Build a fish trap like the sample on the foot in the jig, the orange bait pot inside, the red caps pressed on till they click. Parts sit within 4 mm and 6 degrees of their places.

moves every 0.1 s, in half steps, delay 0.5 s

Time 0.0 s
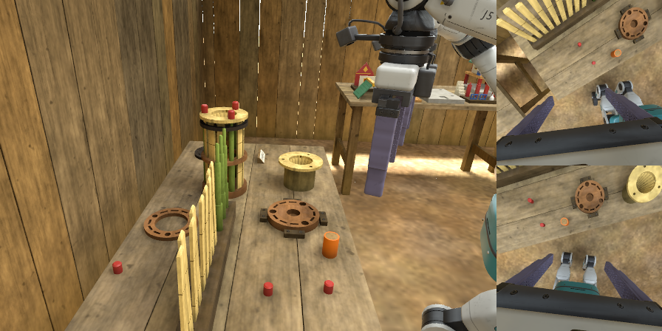C523 R591566456500600500546500589128e648514502 L553557381500600500546500589128e602515331

hold
R500496500 L500496500
R500488500e500488500 L500488500e500488500
R500478500e500476500 L500478500e500476500
R500468500e500466500 L500468500e500466500
R500458500e500462500 L500458500e501460502
R500448500e500458497 L500448500e501456504
R500452500e500458497 L500452500e500458503
R500458500e500460500 L500460500e500460500
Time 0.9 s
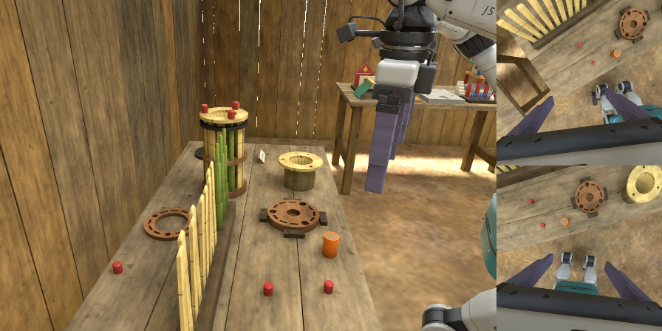C523 R591562456500600500547500589128e648511502 L553554381500600500546500589128e602513331

R500462500e500460500 L500462500e500460500
R500464500e500460500 L500462500e499460498
R500462500e500460500 L500460500e499460498
R500458500e500460500 L500458500e500460500
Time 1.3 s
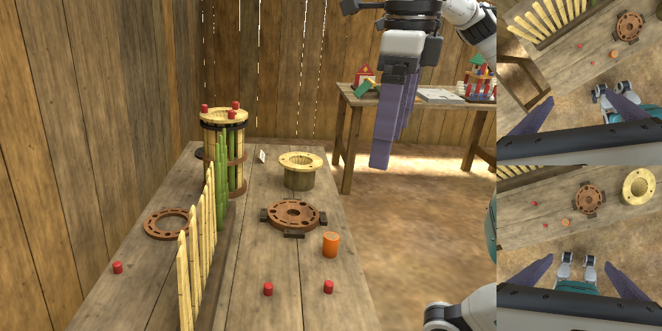C523 R591552456500600500547500588128e648502502 L553543381500600500546500589128e602503332

R500460500e500460500 L500460500e500460500
R500460500e500460500 L500460500e500460500
R500460500e500460500 L500460500e500460500
R500462500e500460500 L500462500e500460500
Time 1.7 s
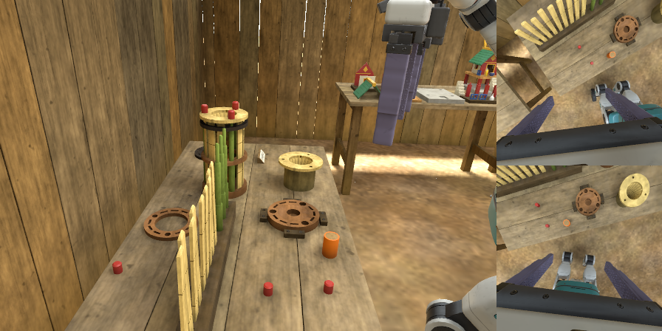C523 R591543456500600500547500589128e648494502 L553535381500600500546500589128e602495332

R500460500e500460500 L500460500e500460500
R500460500e500460500 L500462500e500460500
R500462500e500460500 L500462500e500460500
R500462500e500460500 L500462500e500460500
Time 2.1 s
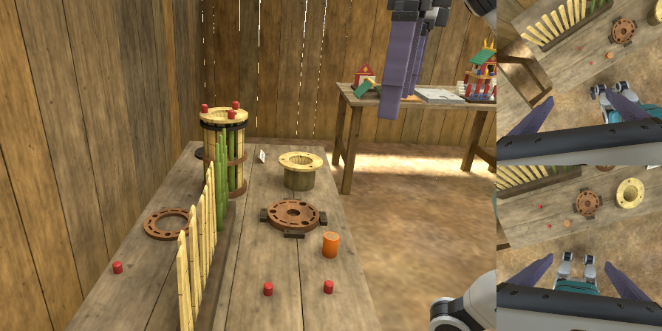C523 R591535456500600500547500588128e648485502 L553527381500600500546500589128e602486332

R500460500e498460501 L500460500e500460500
R500464500e500460503 L500464500e499462498
R500474500e499462506 L500472500e498464494
R500484500e500474503 L500484500e499476496
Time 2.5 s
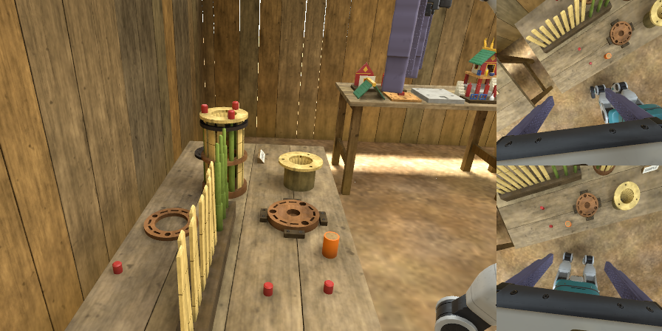C523 R591526456500600500547500589128e648476502 L553517381500600500546500589128e603477332

hold
hold
hold
hold
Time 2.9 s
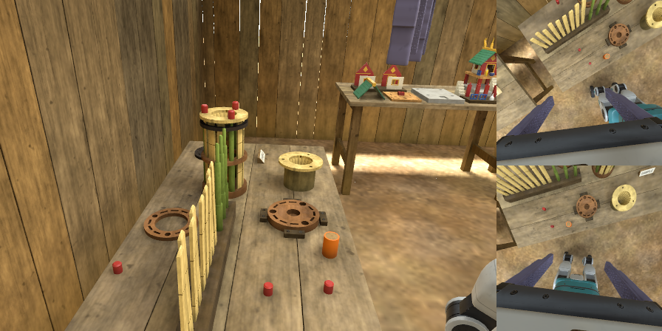C523 R592519456500600500546500589128e648467502 L553511381500600500546500589128e602469331

L500498500
hold
L500500497
L499498493
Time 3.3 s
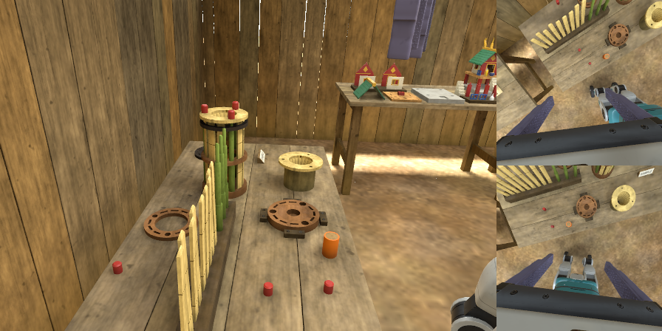C523 R591519456500600500547500589128e648466502 L553510381500600500546500589128e602468331

L499498486501498502500
L500498480e513502485
L499498473502498503500e518502484
L500498467502498503500e518506478
L501500462502498503500e520510474
L503502458502498503500e524510472
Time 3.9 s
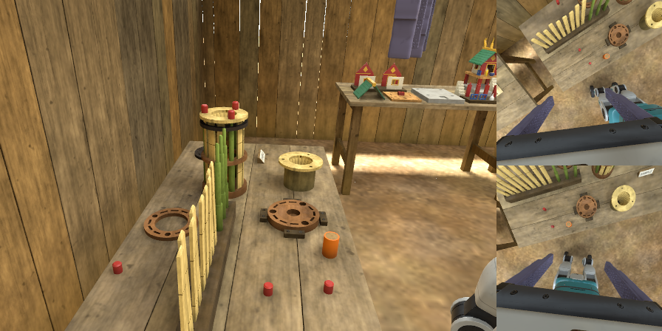C523 R591519456500600500547500589128e648466502 L552510380500600500546500589128e603468330

L503504455505498504500e526514468
L502506450505498504500e529518465
L505510448505498504500e527522464
L507514447507500502500e529526462
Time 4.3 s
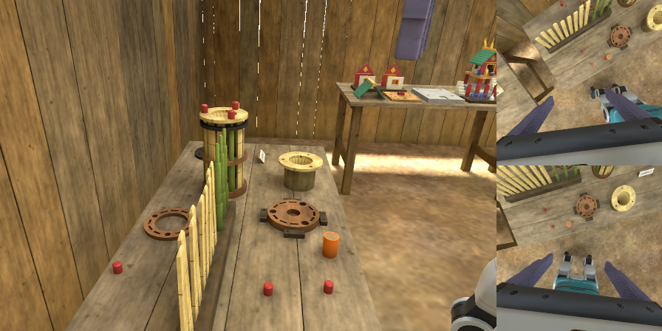C523 R591519456500600500547500589128e648466502 L552509374498600502545499589128e607470325

L508520448507502502500e528530461
L508526451507502502500e526536462
L509530455508504501500e525540463
L509534460510506500500e523544464
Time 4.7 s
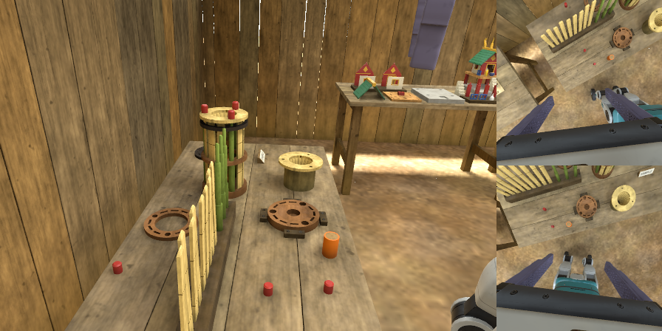C523 R591519456500600500547500589128e648466502 L553511362494600507543497590128e613474317

L510538467511508501500e519548465
L509544475511512501500e516552468
L508548484511516501500
L507548492511518501500
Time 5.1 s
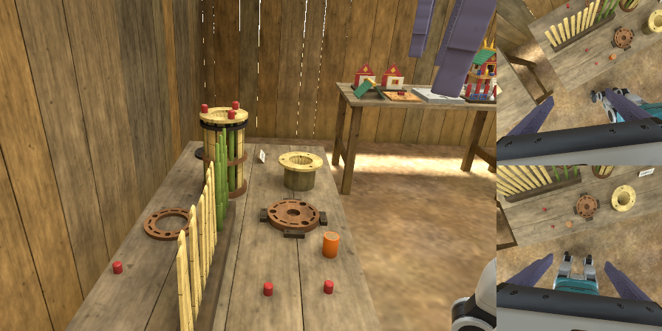C523 R591519456500600500547500589128e648466502 L555517352493599514545491589128e619482309

L505548504510520503500e497556480
L504548512510522503500e489558483
L502548522510524503500e483558488
R500500500 L489548531508526507500e472558494
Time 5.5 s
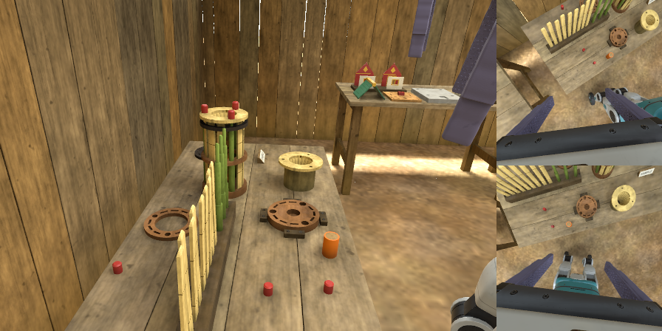C523 R592519456500600500547500589128e648466502 L557525346493597522552484584128e622494301

L462550539503522513500e457558500
L451548551502520516500e448554508
L468546563502522509500e444546513
L492542572503524500500e445534517
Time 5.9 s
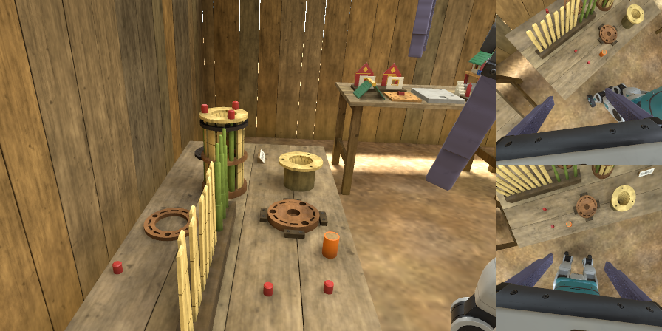C523 R591518456500600500547500589128e648466502 L558535348495595532565479573128e621507297

L506536576502526496500e446522519
L511530573499528496500e450514524
L513524569496528498500
L515522562493528501500
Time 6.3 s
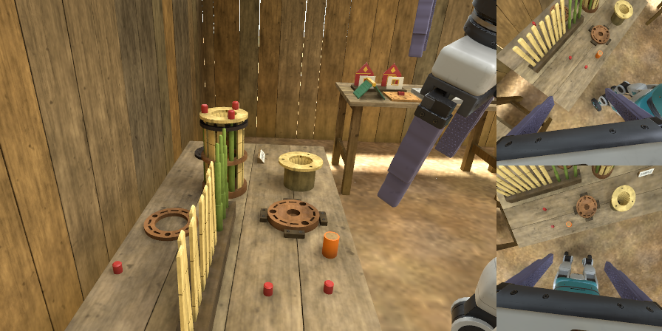C523 R591519456500600500547500588128e649466502 L550546357493593536578483560128e610518298

Re500500500 L514516555491526502500e458492527
L515512546490524503500e465480527
L515508546488526504500e463470531
L515508539486524505500e466466531
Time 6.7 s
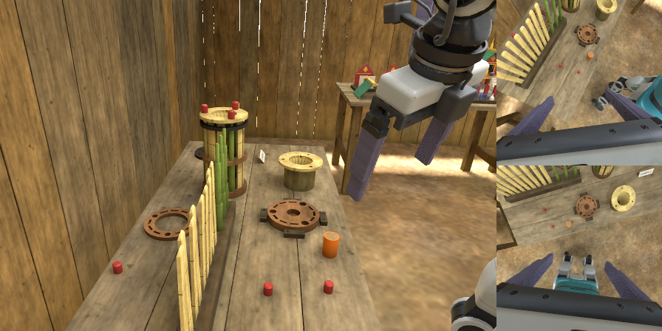C523 R591518456500600500547500589128e649466502 L551553373503593536588481543128e599522304

L512508526486520505500e476472524
L509506515485516507500e478470524
L506504511485514507500e483470521
L505500506486512505500e488472517
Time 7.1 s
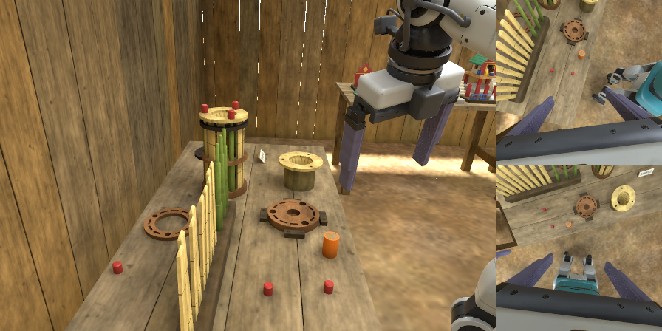C523 R592518455500600500547500589128e648466502 L555557386508596527596486525128e590519310

L504500502488510504500e492468516
L502500499489508506500
L502500499489508506500e495474514
L500500497491506505500
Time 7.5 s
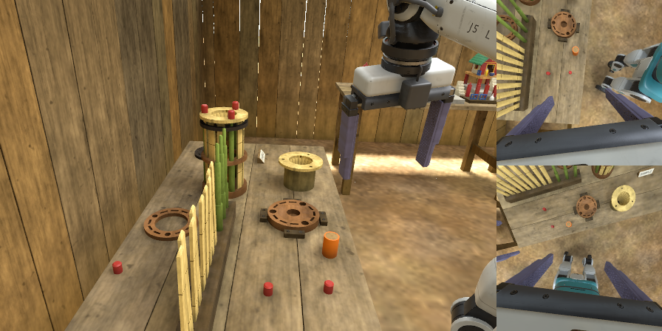C523 R592519456500600500547500589128e649466502 L557558390506599515599492513128e585512315

L499498496491504505500e499480508
L499498496492502503500
L500498497496502501500
L500500497498502501500
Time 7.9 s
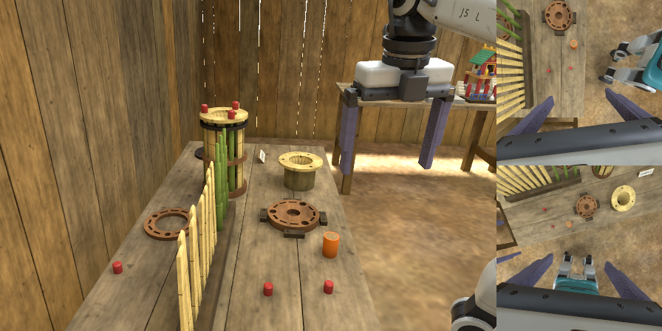C523 R592518455500600500547500589128e649466502 L558558390503600506600497507128e584506318

hold
hold
hold
B502500496
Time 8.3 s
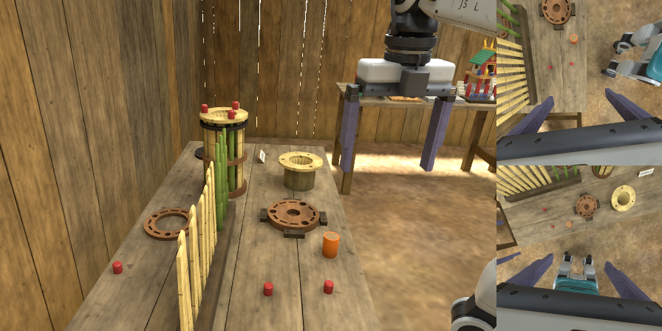C523 R592518456500600500547500589128e649466502 L558558389500600500600500504128e583503320

B507500486
B513500474
L496502505 B519499462
R498502504 Le501490504 B524499451
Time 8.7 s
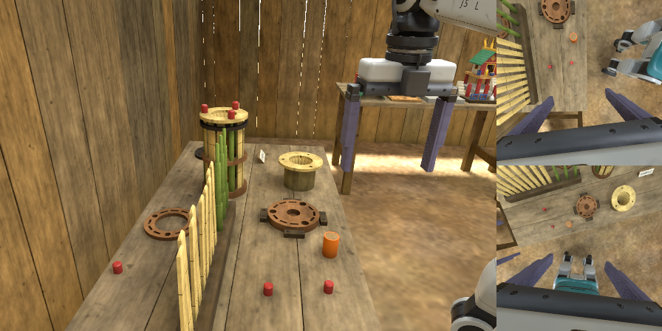C523 R592518456500600500547500589128e649466502 L558558389500600500600500504128e583503320

B529499442
L500498503 B533498434
R500500503 B536497429
B537497425
